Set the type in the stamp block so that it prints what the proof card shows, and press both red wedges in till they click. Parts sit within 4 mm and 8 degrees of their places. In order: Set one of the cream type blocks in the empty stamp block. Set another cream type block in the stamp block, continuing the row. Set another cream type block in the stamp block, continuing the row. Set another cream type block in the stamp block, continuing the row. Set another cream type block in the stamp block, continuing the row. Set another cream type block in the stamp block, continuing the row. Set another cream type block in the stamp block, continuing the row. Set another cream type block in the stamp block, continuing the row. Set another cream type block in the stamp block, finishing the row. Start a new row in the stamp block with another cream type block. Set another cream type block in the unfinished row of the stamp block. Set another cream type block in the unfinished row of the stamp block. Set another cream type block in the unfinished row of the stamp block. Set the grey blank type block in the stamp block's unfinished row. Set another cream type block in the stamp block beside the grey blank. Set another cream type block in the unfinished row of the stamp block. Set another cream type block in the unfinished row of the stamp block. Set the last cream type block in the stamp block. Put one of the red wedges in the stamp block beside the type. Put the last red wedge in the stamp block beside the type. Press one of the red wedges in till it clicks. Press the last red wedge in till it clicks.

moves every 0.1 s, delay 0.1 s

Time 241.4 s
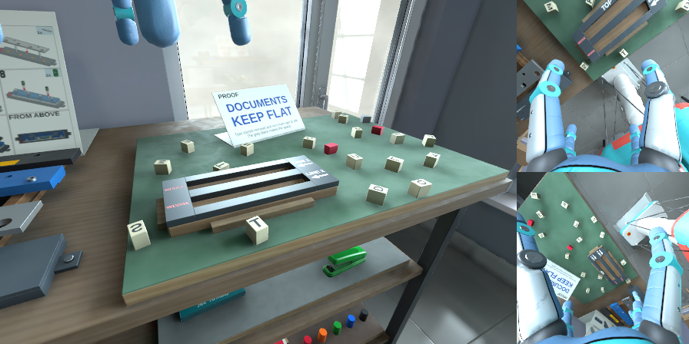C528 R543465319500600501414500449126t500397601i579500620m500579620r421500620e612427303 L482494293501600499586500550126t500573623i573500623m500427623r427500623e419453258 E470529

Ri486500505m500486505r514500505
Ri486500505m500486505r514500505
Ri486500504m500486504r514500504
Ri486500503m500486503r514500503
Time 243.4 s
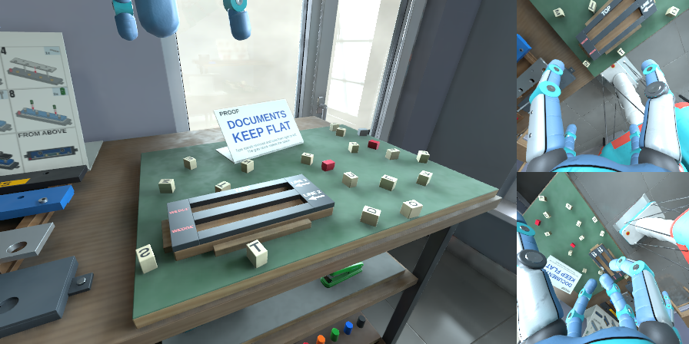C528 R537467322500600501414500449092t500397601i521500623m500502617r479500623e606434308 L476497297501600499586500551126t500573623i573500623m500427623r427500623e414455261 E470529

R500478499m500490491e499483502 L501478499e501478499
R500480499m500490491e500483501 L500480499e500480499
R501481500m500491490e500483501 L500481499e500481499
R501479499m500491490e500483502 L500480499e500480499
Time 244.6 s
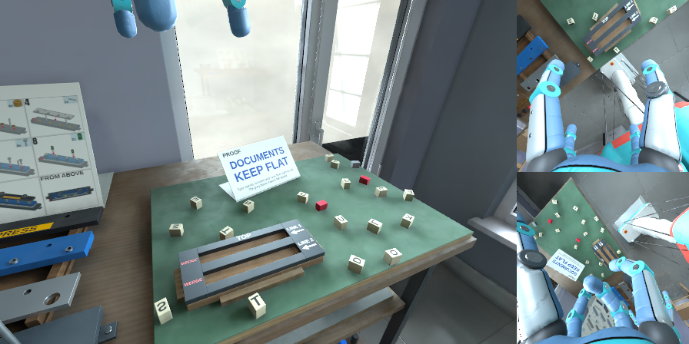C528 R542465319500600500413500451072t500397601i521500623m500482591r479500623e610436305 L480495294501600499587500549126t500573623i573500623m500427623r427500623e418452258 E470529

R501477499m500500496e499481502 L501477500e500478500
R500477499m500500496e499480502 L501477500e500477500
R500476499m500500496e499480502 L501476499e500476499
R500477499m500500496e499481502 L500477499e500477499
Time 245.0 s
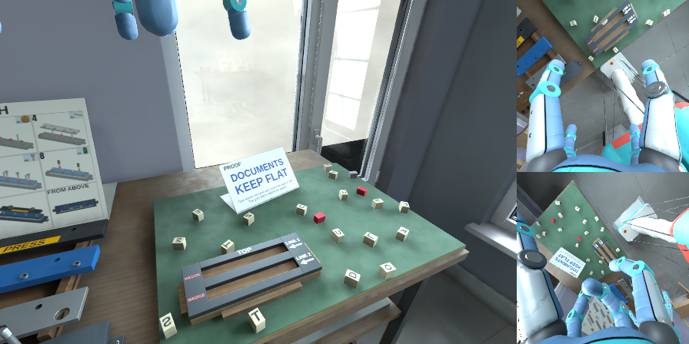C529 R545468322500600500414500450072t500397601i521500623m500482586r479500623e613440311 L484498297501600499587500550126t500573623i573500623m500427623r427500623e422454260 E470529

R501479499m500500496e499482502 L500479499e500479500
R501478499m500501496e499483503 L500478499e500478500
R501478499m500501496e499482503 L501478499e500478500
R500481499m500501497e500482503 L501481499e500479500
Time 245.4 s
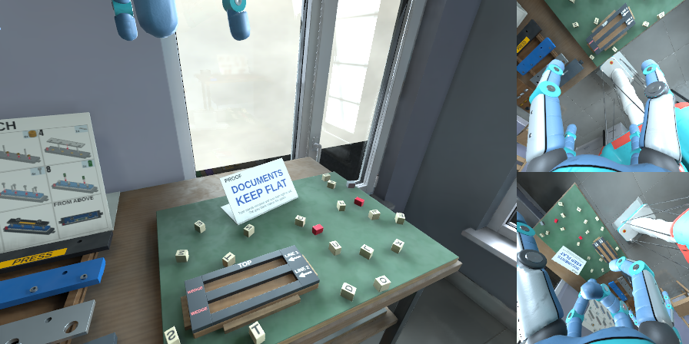C529 R541464321500600500414500450072t500397601i521500623m500482582r479500623e608437311 L479493296501600499587500550126t500573623i573500623m500427623r427500623e418450259 E470529

R500487499e500487502 L501487499e500484500
R500491499m500500499e499494503 L500492499e500490500
Re498500503
L500497500
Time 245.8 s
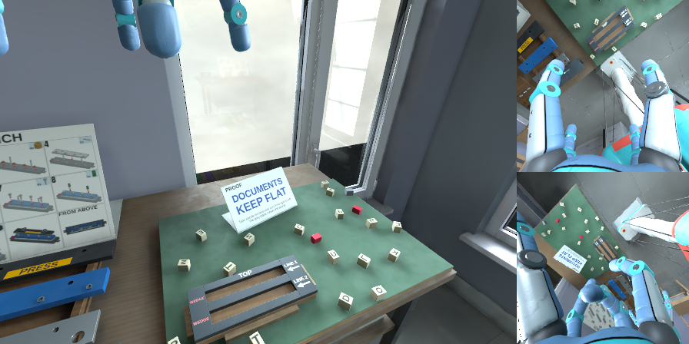C529 R540469320500600500414500449073t500397601i521500623m500483579r479500623e608441312 L479499294501600499586500551126t500573623i573500623m500427623r427500623e418453257 E470529

hold
hold
hold
hold
B500500503
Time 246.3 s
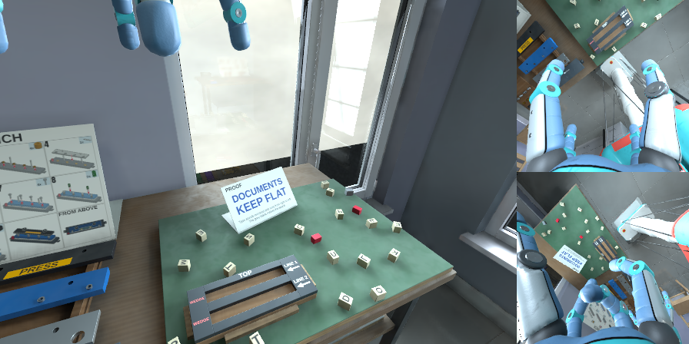C529 R540469320500600500414500449073t500397601i521500623m500483579r479500623e608442312 L479499295501600499586500551126t500573623i573500623m500427623r427500623e418452257 E470529

B499500509
B498500517
B497500524
B496501530
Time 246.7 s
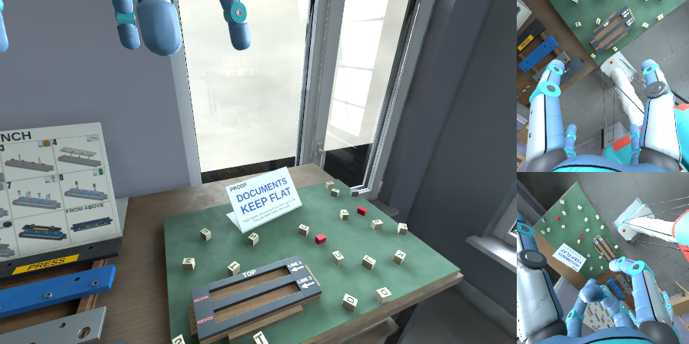C529 R539469320500600500415500448073t500397601i521500623m500483579r479500623e608442312 L479499294501600499586500551126t500573623i573500623m500427623r427500623e418452256 E470529

R500499499 L500498498 B495502535
B495503540
B494504546
B493505553
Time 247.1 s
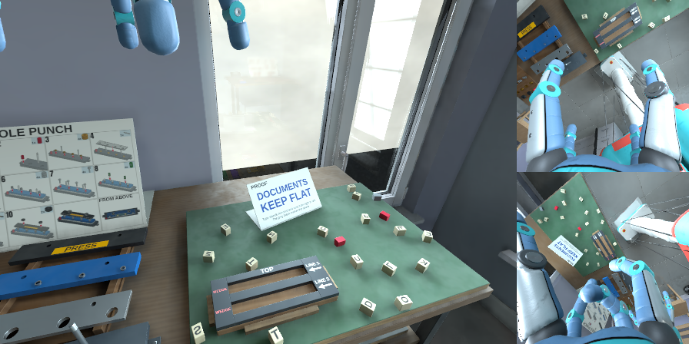C529 R540470320500600500415500448073t500397601i521500623m500483579r479500623e609442312 L479499294501600499586500551126t500573623i573500623m500427623r427500623e418453257 E470529

R500498500 B493506560
L500499499 B492508567
R499499500 B492509572
B492510581
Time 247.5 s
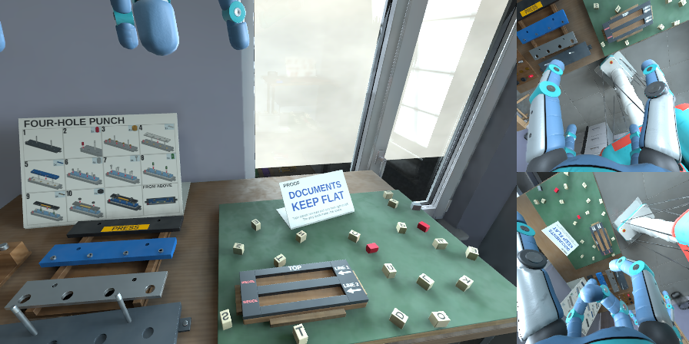C528 R539464322500600500415500448073t500397601i521500623m500483579r479500623e608437313 L478494295501600499586500552126t500573623i573500623m500427623r427500623e417447259 E470529

R499499500 B492512586
L499499500 B492514591
B492515596
B492517600
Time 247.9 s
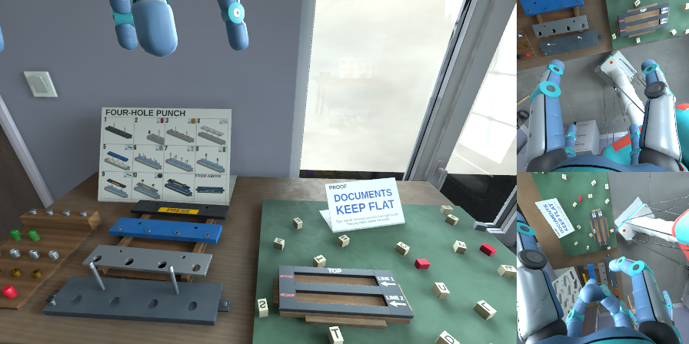C529 R541470321500600500415500447073t500397601i521500623m500483579r479500623e611443312 L480500294501600499585500552126t500573623i573500623m500427623r427500623e420454259 E470529

B492519602
B491521603
B490523603
B490525607
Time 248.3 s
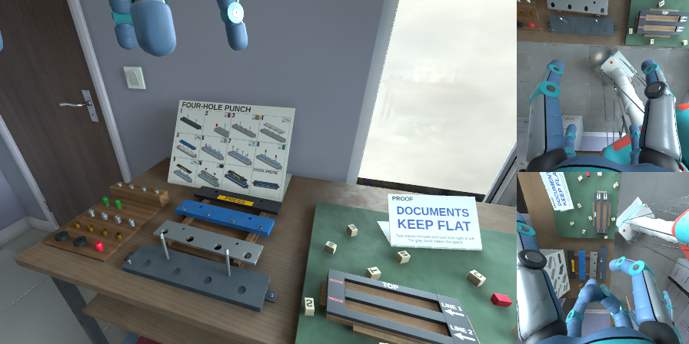C528 R538471322500600500416500446073t500397601i521500623m500483579r479500623e608444314 L478501293501600499584500554126t500573623i573500623m500427623r427500623e419454256 E470529

R500499499501499499500 B490527610
R498499500 L498499500500499500500 B490529609
R498499500500500500500 B490531607
B490534604
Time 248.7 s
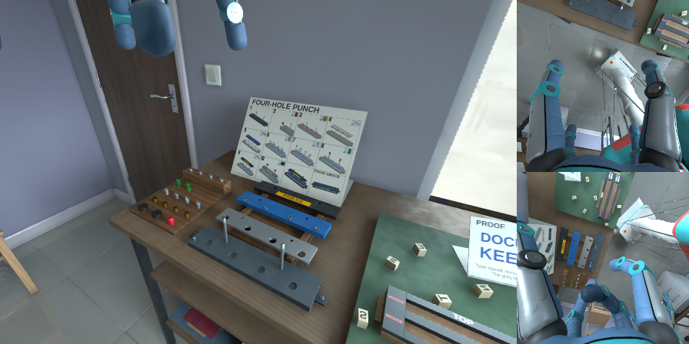C529 R541470325500600501416501445073t500397601i521500623m500483579r479500623e612443317 L481500297501600499584500554126t500573623i573500623m500427623r427500623e422453261 E470529

B489537599
B489539596
B489542598
B489544596
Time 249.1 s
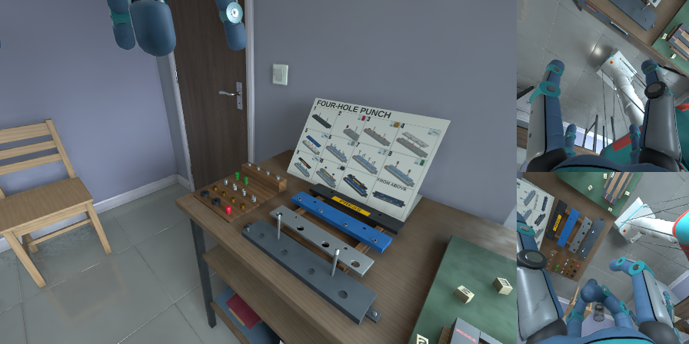C528 R537469320500600501416500446073t500397601i521500623m500483579r479500623e608442311 L477499292500600499584500554126t500573623i573500623m500427623r427500623e418452256 E470529

B489546588
B489548585
B490551576
B490554568
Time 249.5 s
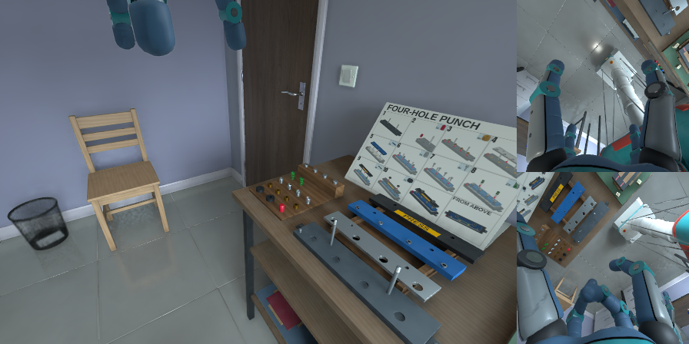C529 R539468323500600501415500447073t500397601i521500623m500483579r479500623e608441314 L478498295501600499585500553126t500573623i573500623m500427623r427500623e418452259 E470529

B490556564
R502498498 B490557566
B492558570
B494560566
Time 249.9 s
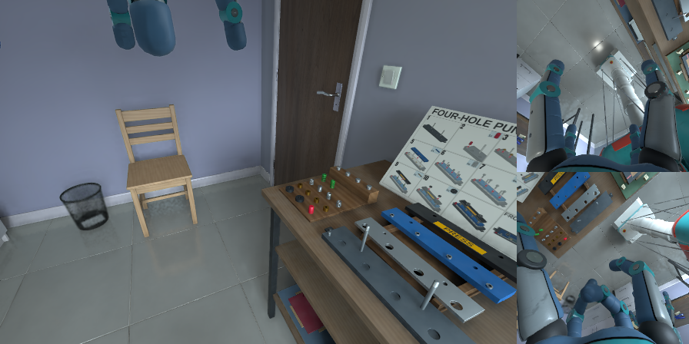C528 R540471323500600501415500448073t500397601i521500623m500483579r479500623e609444315 L479501297501600499586500552126t500573623i573500623m500427623r427500623e418455260 E470529

B497561560
B499562557
L501499500500501500500 B503563547
R499499501 B505564524
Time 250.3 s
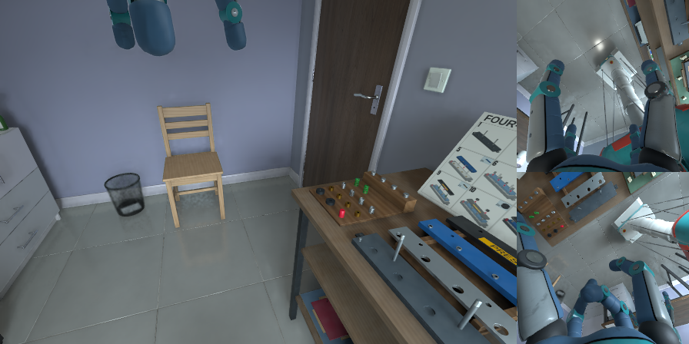C528 R539469321500600501415500448073t500397601i521500623m500483579r479500623e608442312 L478499295500600499585500552126t500573623i573500623m500427623r427500623e417452258 E470529

R499499501 L498499501 B506565499
R504499499500501500500
R508498495 L508497496
hold
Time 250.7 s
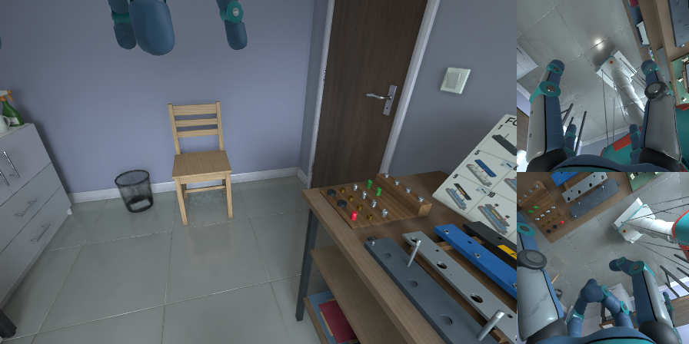C529 R544468320500600500413501450073t500397601i521500623m500483579r479500623e610441311 L482498295501600499587500549126t500573623i573500623m500427623r427500623e419451256 E470529

L497499499
hold
hold
hold
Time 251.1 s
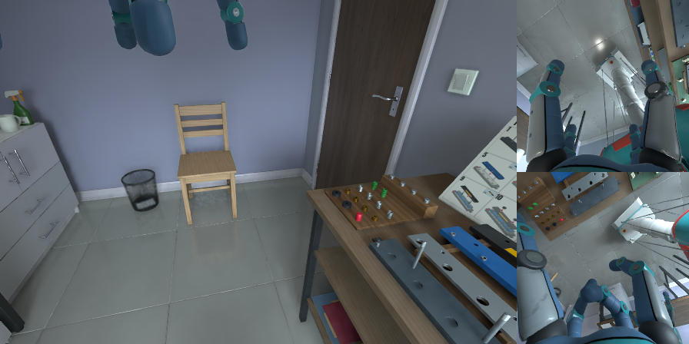C529 R541469320500600501413501450073t500397601i521500623m500483579r479500623e609441310 L479499294501600499587500549126t500573623i573500623m500427623r427500623e418452257 E470529

hold
hold
hold
B498500500
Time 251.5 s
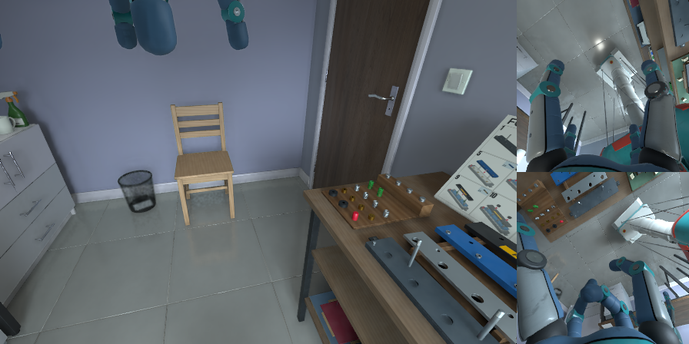C529 R542468319500600501413501451073t500397601i521500623m500483579r479500623e609441310 L480498294501600499587500549126t500573623i573500623m500427623r427500623e418452258 E470529

B490500495
B477500483
R506496493 B466502465
B454496487
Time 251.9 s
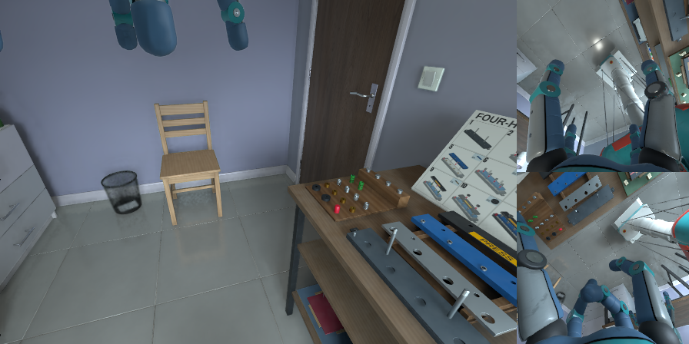C528 R544468315500600500412501452073t500397601i521500623m500483579r479500623e610441306 L482498292501600499588500547126t500573623i573500623m500427623r427500623e418451257 E470529

B447497472
B445498460
L502499499 B448497458
B455496461
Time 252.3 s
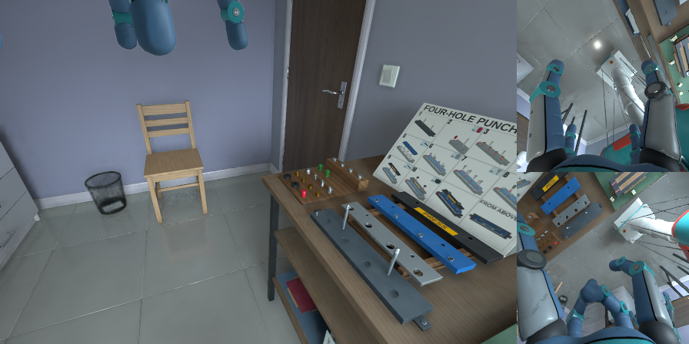C528 R546469317500600501413501450073t500397601i521500623m500483579r479500623e611442312 L484499292501600499587500550126t500573623i573500623m500427623r427500623e420452257 E470529

B466496464
B482495471
B490496479
B485497488
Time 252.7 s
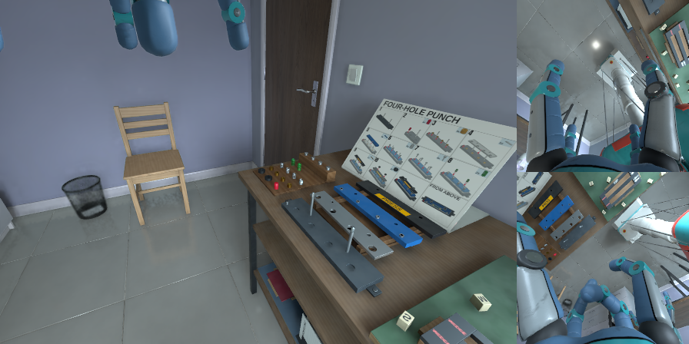C529 R546470322500600501413501451073t500397601i521500623m500483579r479500623e613443314 L485500297500600499587500549126t500573623i573500623m500427623r427500623e422454262 E470529

B472497488
L502496492 B460498482
B450499475
L505497495 B442500473
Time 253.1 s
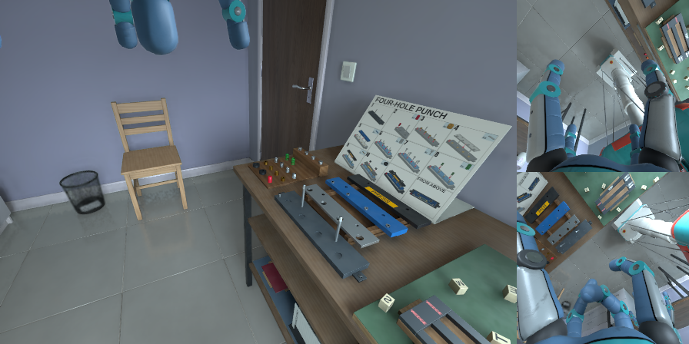C529 R544469315500600500414501449073t500397601i521500623m500483579r479500623e611441310 L483499289501600499586500551126t500573623i573500623m500427623r427500623e420452253 E470529

B439500471
B440500472
B443501472
B450501473
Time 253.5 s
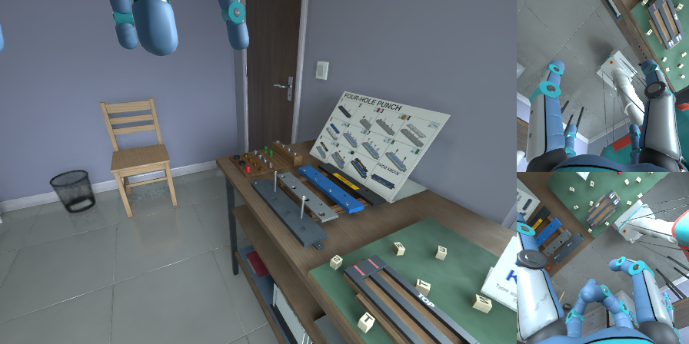C529 R543470317500600501414501450073t500397601i521500623m500483579r479500623e609442311 L482500292501600499587500550126t500573623i573500623m500427623r427500623e419453257 E470529

B460500477
B473500480
B487500482
L497501505
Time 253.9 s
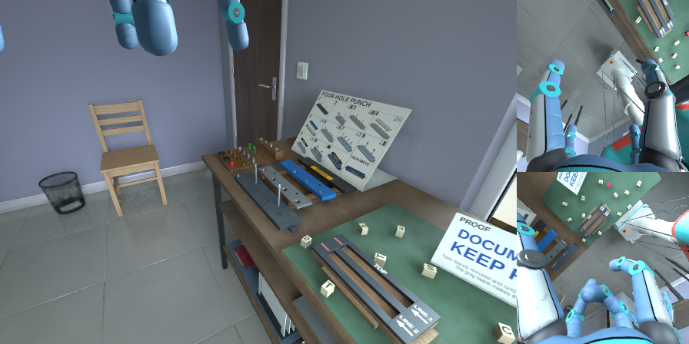C528 R542467319500600501413501450073t500397601i521500623m500483579r479500623e608440313 L481497294500600500587500550126t500573623i573500623m500427623r427500623e418451258 E470529

hold
hold
hold
hold
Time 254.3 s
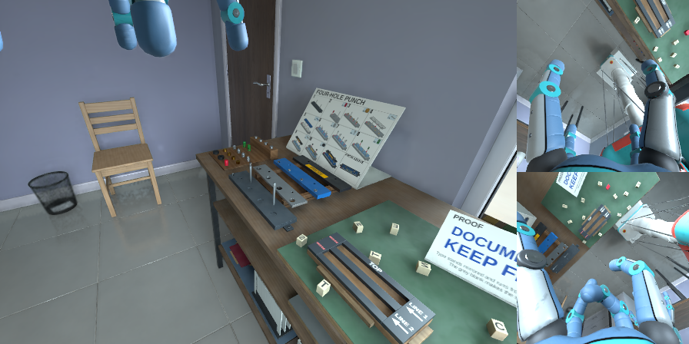C528 R542467319500600501414501449073t500397601i521500623m500483579r479500623e609440311 L480497294501600499586500550126t500573623i573500623m500427623r427500623e419450256 E470529

hold
hold
hold
L501498498
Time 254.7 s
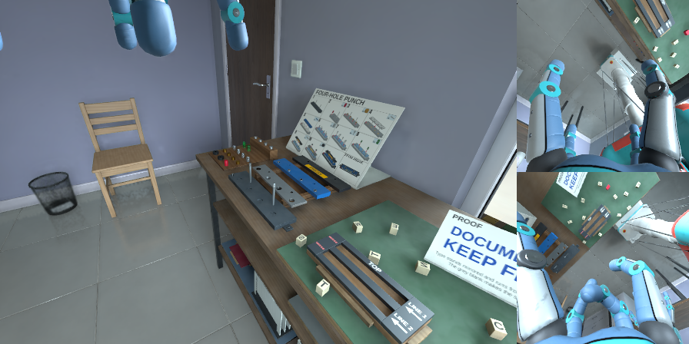C530 R542467316500600501413501450073t500397601i521500623m500483579r479500623e610440306 L480497291501600499587500549126t500573623i573500623m500427623r427500623e418451254 E470529

B500500500 E499500
E484502
E456505
E424509
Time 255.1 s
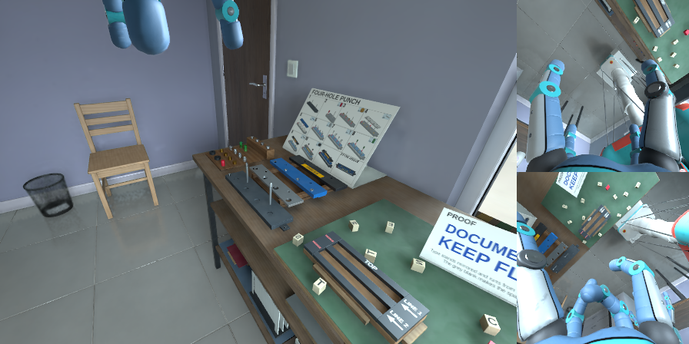C530 R541467316500600501414501449073t500397601i521500623m500483579r479500623e608440308 L479497291501600499586500550126t500573623i573500623m500427623r427500623e418451253 E468529

E404511
E403511
E424509
hold
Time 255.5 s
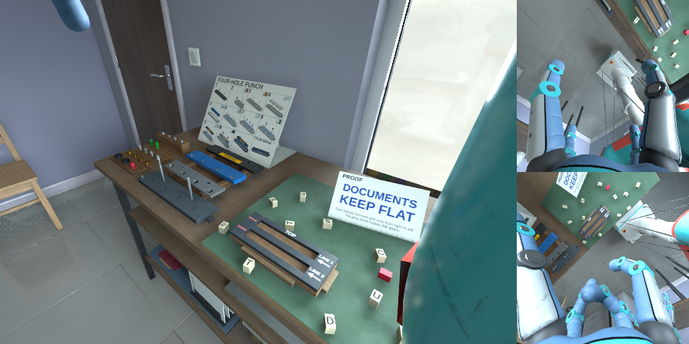C531 R506466328500600501438501421073t500397601i521500623m500483579r479500623e572439345 L458496282501600499562500578126t500573623i573500623m500427623r427500623e414450224 E446531

hold
hold
hold
hold
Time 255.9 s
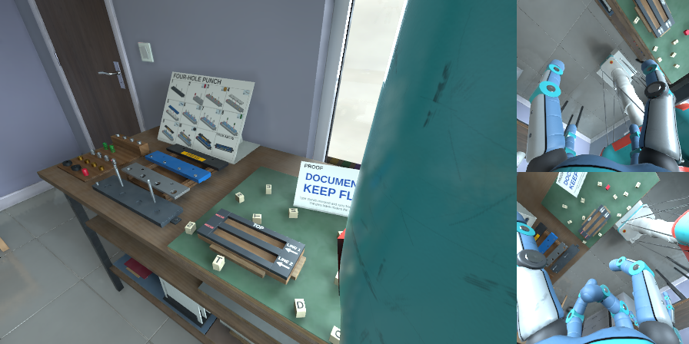C532 R491468327500600501450501413073t500397601i521500623m500483579r479500623e553441353 L450498274501600499550500586126t500573623i573500623m500427623r427500623e415452211 E440532

hold
hold
hold
R500500498499499500500
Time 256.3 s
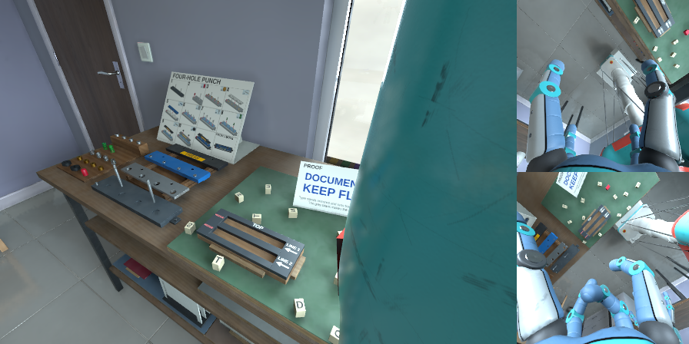C532 R490468327500600501450501413073t500397601i521500623m500483579r479500623e553441353 L450498274501600499550500587126t500573623i573500623m500427623r427500623e415452211 E440532

R499502495497497500500
R498504492495496500500
R497507489492494500500
R496509486489492501500
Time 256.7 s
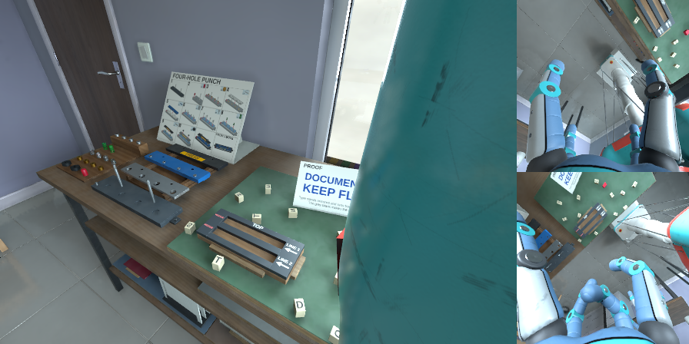C532 R489470325500600495454496411073t500397601i521500623m500483579r479500623e552441354 L450498274501600499550500587126t500573623i573500623m500427623r427500623e415452211 E440532

R495510483487490501500
R494510480485489502500
R493511476482489503500
R492510473479489503500e495516506
